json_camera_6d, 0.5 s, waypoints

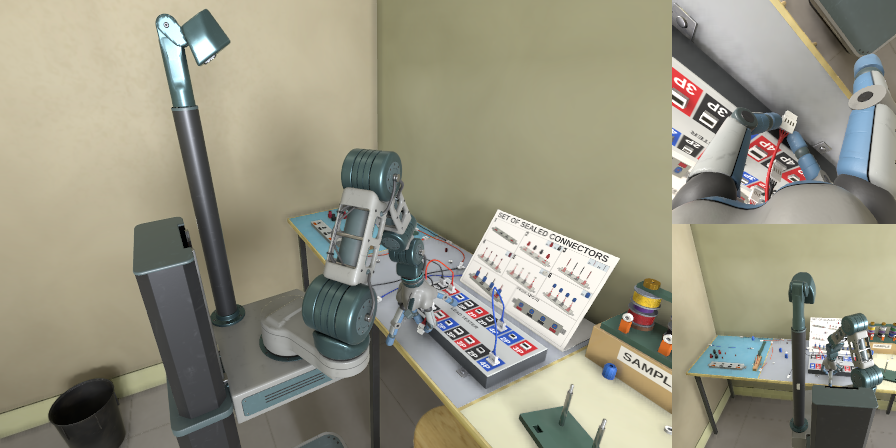R 250 285 1047, 27 84 47, -41 -35 85, 18, tips 0 -17 158, 113 0 147, 0 20 157, -113 0 147. Base. Camera 731, -5 -91 -40
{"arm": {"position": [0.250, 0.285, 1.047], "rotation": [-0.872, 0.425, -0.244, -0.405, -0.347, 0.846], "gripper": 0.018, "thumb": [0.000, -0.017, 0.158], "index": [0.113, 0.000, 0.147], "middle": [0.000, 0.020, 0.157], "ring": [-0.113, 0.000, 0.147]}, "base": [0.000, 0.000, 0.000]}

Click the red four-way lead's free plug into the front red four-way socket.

{"arm": {"position": [0.250, 0.290, 1.049], "rotation": [-0.872, 0.424, -0.243, -0.405, -0.347, 0.846], "gripper": 0.002, "thumb": [0.000, -0.015, 0.157], "index": [0.117, 0.000, 0.144], "middle": [0.000, 0.016, 0.155], "ring": [-0.116, 0.000, 0.145]}, "base": [0.000, 0.000, 0.000]}
